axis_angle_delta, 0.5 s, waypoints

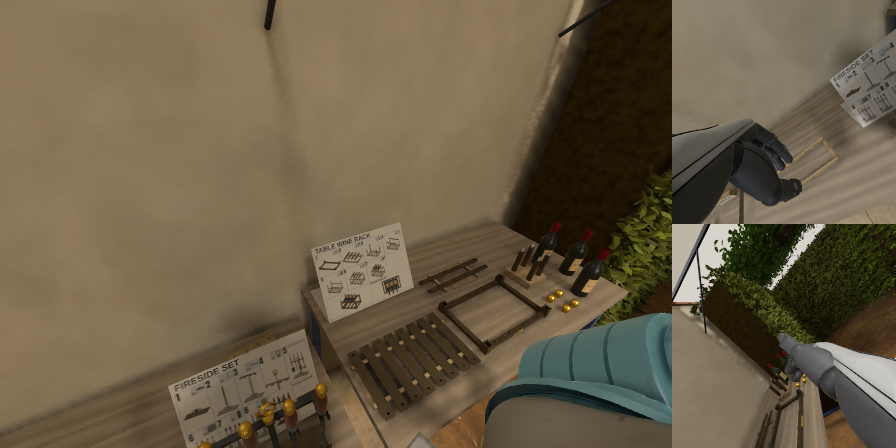R -67 -661 1130, 89 -46 0, -46 -89 0, 0, tips 65 96 80, 23 81 105, 4 84 111. L 420 310 1118, -13 5 -99, -99 2 13, 24, tips 15 -27 124, 21 -66 125, 4 -66 125. Base. Head -41 33. Camera 82 -58 1705, 64 -55 -54, -65 -76 0

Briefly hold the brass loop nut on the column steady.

right position: -0.1 0.0 0.0; rotation: -0.18 -0.87 -0.47 0.1; thumb: 0.0 0.0 0.0; index: 0.0 0.0 0.0; middle: 0.0 0.0 0.0
left position: -0.1 0.0 0.1; rotation: -0.28 -0.96 -0.02 0.2; thumb: 0.0 0.0 0.0; index: 0.0 0.0 0.0; middle: 0.0 0.0 0.0
base: -3.9 -13.8 -16.3
